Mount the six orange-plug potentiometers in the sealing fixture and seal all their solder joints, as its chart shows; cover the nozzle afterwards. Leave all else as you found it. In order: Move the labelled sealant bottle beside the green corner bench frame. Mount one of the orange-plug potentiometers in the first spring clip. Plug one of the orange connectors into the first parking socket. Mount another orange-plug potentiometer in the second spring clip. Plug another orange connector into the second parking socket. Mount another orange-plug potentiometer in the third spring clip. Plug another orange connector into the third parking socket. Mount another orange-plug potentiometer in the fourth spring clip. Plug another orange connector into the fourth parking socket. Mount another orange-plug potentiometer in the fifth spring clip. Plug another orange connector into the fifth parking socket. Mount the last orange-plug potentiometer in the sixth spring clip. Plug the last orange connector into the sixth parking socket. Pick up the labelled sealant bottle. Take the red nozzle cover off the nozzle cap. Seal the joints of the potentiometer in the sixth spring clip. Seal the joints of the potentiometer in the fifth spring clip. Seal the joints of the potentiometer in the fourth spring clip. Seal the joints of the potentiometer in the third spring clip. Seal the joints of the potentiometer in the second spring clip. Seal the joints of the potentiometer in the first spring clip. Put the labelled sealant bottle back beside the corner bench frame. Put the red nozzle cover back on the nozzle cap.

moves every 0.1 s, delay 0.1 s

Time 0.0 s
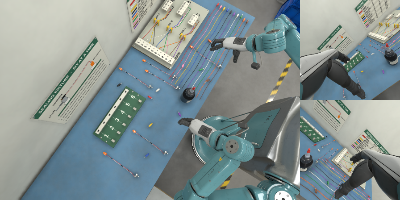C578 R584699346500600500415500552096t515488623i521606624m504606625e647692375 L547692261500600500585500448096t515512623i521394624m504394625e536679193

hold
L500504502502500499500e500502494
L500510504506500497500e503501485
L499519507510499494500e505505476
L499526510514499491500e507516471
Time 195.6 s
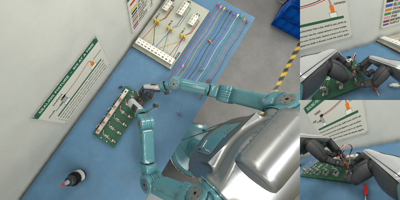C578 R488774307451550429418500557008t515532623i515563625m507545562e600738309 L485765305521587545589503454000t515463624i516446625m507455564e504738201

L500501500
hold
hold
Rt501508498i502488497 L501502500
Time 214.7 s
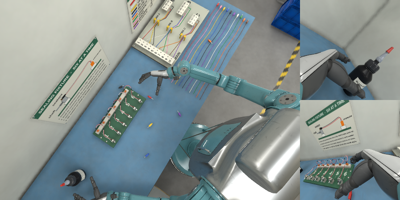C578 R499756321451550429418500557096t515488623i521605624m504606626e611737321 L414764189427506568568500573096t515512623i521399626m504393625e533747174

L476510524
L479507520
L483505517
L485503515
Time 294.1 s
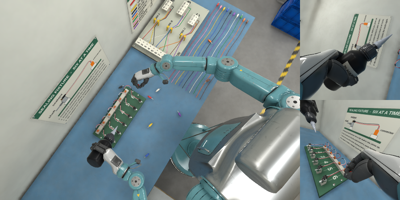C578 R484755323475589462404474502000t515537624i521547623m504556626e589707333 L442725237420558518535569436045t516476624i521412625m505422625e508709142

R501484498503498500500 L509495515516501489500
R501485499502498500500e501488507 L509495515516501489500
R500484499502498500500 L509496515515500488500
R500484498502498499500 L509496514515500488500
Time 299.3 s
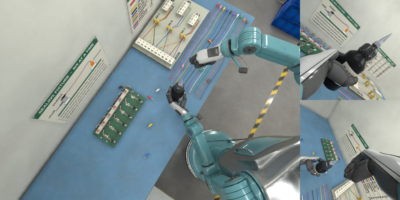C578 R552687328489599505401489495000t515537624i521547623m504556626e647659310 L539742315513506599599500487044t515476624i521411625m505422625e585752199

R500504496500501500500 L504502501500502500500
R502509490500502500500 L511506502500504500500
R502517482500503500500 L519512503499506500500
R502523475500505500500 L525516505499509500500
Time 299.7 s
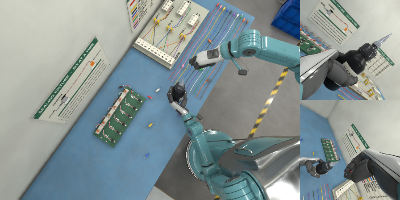C578 R552690325489599505401489497000t515537624i521547623m504556626e650659312 L542744316517506598599500483044t515476624i521411625m505422625e585752198

R503527471500505500500 L530520506500511501500
R504529470500505500500 L530521506500511501500
R503530473499505500500e506500503 L527524506499509500500
R502530479499504501500e503502502 L521526505499507500500
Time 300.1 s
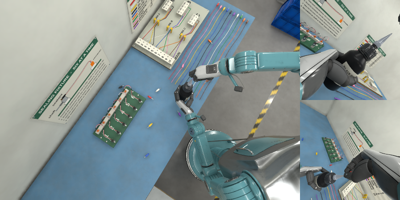C578 R553700315490599506401490503000t515537624i521547623m504556626e654660315 L553752318529506595596500471044t515476624i521411625m505422625e584752197

R501528488e501506502 L512528503500505500500
R501525496500501500500 L505527501
R501517500 L501520500
R500510499 L500512499
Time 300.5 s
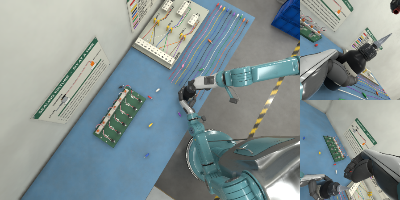C578 R554713309489599506401489507000t515537624i521547623m504556626e655663316 L559764319536506593593500464044t515476624i521411625m505422625e585752199

R500506500 L500507499
R500504500 L500505500
Lt504483496m499508498
hold
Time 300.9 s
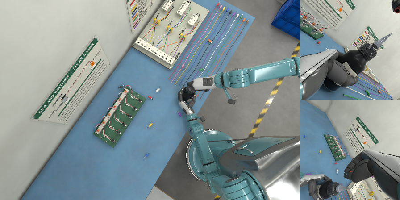C578 R554715309489599506401489507000t515537624i521547623m504556626e654664316 L559768319536506593593500464044t515476624i521411625m504422625e586752199

hold
hold
Lt502486498i501504501m501506499
L500500499t501489498i501502501m501505499
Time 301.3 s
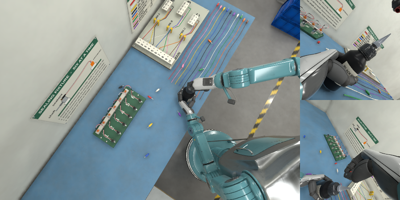C578 R554715309489599506401489507000t515537624i521547623m504556626e654664316 L559768319536506593593500464045t516476624i521410625m503422625e586752199

L499501498t501491499i501501501
L499501497t501492499m500505499
L499501497t501493499i500502501
L498502496t501494499i500502500m500504499
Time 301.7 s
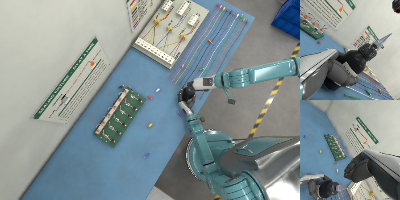C578 R554715309489599506401489507000t515537624i521547623m504556626e654664316 L559768319536506593593500464047t515477624i521408626m504421626e586752199

L498503495i500502500
L498503495t501494499
L499503496i500501500
L499503497t500495499
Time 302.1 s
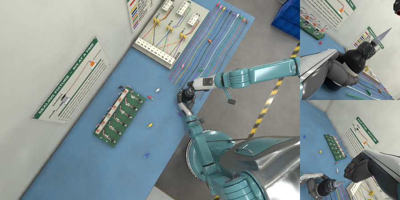C578 R554715309489599506401489507000t515537624i521547623m504556626e654664316 L558768317536506593593500464048t516477624i521408625m504421626e585752198

hold
Lt499495499
hold
L500501500
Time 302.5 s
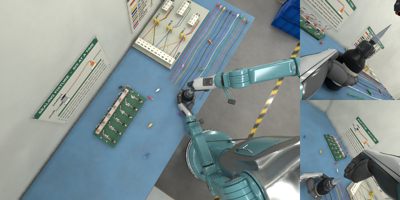C578 R554715309489599506401489507000t515537624i521547623m504556626e654664316 L558769316536506593593500464048t516477624i521408625m504421626e585752197

hold
hold
hold
R500505500
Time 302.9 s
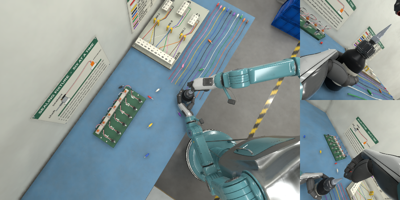C578 R554715309489599506401489507000t515537624i521547623m504556626e654664316 L558769316536506593593500464048t516477624i521408625m504421626e585752197

R501509499 L500501499
R501511499
R500509499 L500501499
R500506500 L500500499
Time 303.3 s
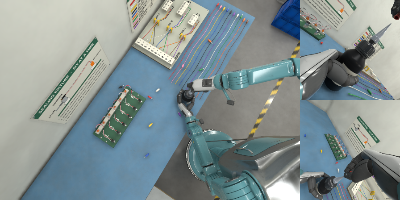C578 R554719309490599506401489507000t515537624i521547623m504556626e654665316 L558769316536506593593500464048t516477624i521408625m504421626e585752197

Lt498496500i501501501
hold
hold
hold
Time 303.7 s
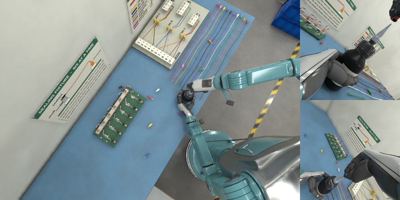C578 R554720309489599506401489507000t515537624i521547623m504556626e654666316 L558769316536506593593500464049t516478625i521406626m504421626e585752197

R500500500
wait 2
R501502500
R501505501
R501508501
R501509501
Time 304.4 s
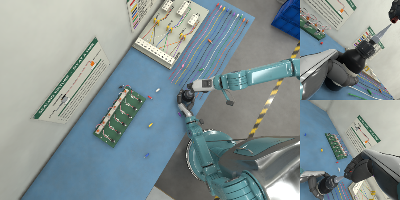C578 R554721309489599506401489507000t515537624i521547623m504556626e655667317 L558769316536506593593500464050t515478625i521406626m504421626e585752197

R500508500
R500506500
hold
R500501500
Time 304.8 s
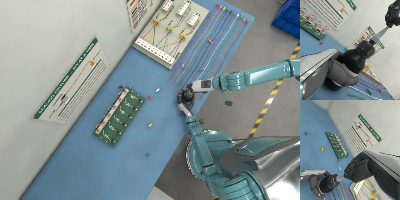C578 R555724309490599506401489507000t515537624i521547623m504556626e655669317 L558769316536506593593500464050t515478625i521406626m504421626e585752197

hold
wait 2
R500502500
R500505500
R500506500
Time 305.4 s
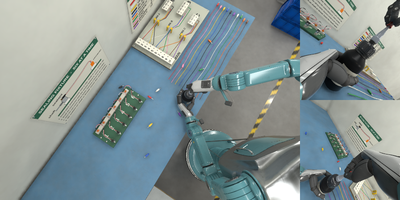C578 R555725309489599506401489507000t515537624i521547623m504556626e654669317 L558769316536506593593500464050t515478625i521406626m504421626e585752197

R500505500
R500504500
R500503500
R500503500
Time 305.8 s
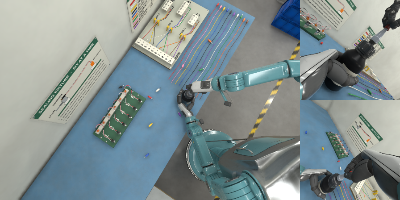C578 R554726309489599506401489507000t515537624i521547623m504556626e654670317 L558769316536506593593500464050t515478625i521406626m504421626e585752197

hold
R500503500
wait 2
R501502500t499503499i499500500m501496498 Lt500497499i500501500m500502499
R501500500t500499500i500499500m500499500 Lt499500500i500501500m500501500
Ri500501500m500501500 Lt500501500i500499500m500499500
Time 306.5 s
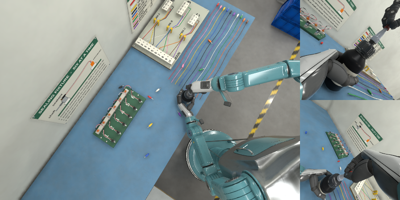C578 R554727309489599506401489507001t515537624i521548623m504557626e654670317 L558769316536506593593500464050t516478625i521406625m504421626e585752197

Rt500499500i501502500m500501500 Lt500502500i500498500m500498500
Rt500498500i500503500m500502500 Lt500502500i500497500m500497500
R500500500t500497500i500504500m500503500 Lt500503500i500497500m500497500
R500497500t500492500i501515501m500509499 Lt500513500i500495500m500491499
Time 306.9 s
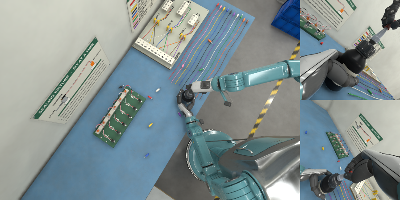C578 R554727309489599506401489507005t515535624i521550623m504559627e654670317 L558769316536506593593500464056t515481625i521403625m504418626e585752196

R500493500t500487500i500519502m500513498 L500499499t500520500i500493500m500487500
R500486500t500490500i500516502m500510499e500489499 L498499495t500523500i500493499m500484500
R500481501 L496500489t500520498i499494498m500484500
R503477505i500504500m500501500 L492499477i499496498
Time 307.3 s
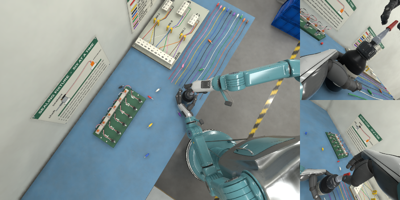C578 R554723309489599506401489507032t515523624i521569625m504572625e655667317 L557769314536506593593500464092t515504625i522394624m504402626e584752194

R507476510 L487496467i500499499
R510478515 L484488461i500502501
R511480517 L483478460
R513481519 L485467464i500499500
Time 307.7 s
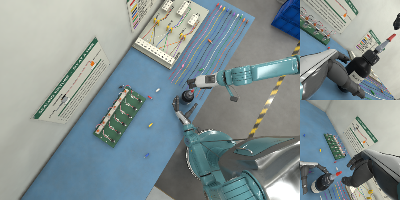C578 R557714313489599506401489507034t515522624i521571625m504572625e658664318 L553767303536507593593500464096t515512623i521395624m504394626e581750183

R513482519 L488460471
R511484517 L492458480
R509486515 L495461488
R507490511 L498471494
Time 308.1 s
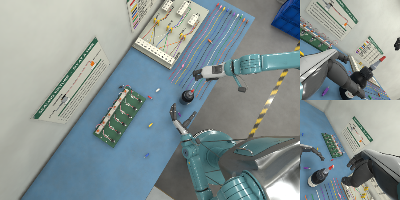C578 R562707320489599506401489507035t515522624i521571625m504572625e663662320 L548751290536507593593500464096t515512623i521394624m504394626e574743168

R505494507 L499482497
L499492498
R500500501
L500500500
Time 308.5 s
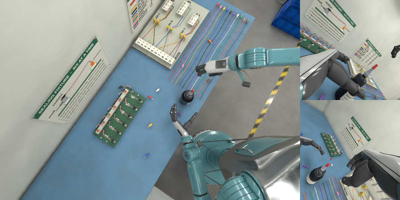C578 R564704324489599506401489507035t515522624i521571625m504572625e665661320 L547742288536506593593500464096t515512623i521394624m504394626e571741165

hold
hold
hold
hold
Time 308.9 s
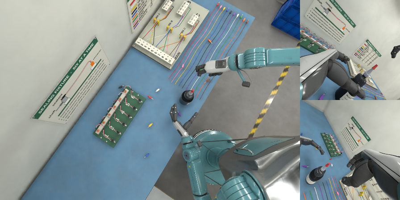C578 R564704324489599506401489507035t515522624i521571625m504572625e665661320 L547742288536506593593500464096t515512623i521394624m504394626e571741165

hold
hold
hold
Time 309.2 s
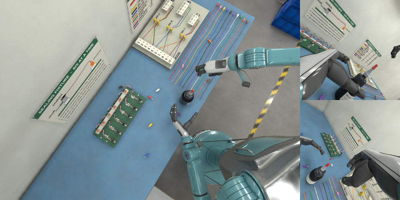C578 R564704324489599506401489507035t515522624i521571625m504572625e665661320 L547742288536506593593500464096t515512623i521394624m504394626e571741165

hold
hold
hold
hold
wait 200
done
